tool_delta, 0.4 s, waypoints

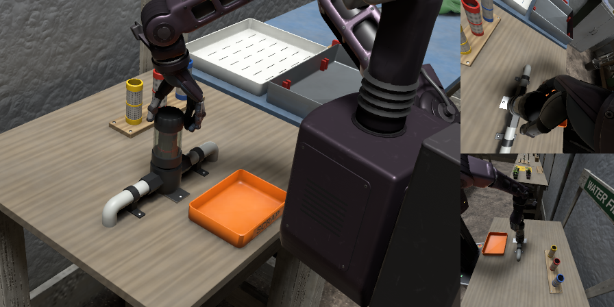R -49 603 1012, -29 94 -17, 82 34 47, 64, tips 13 1 104, 17 78 105, 4 78 106, -11 78 103, -24 79 90. Camera 765, 6 55 83, 99 -11 0

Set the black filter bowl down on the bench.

R500500500500500499474t500514500i500486500m500486500r500487499l500491502
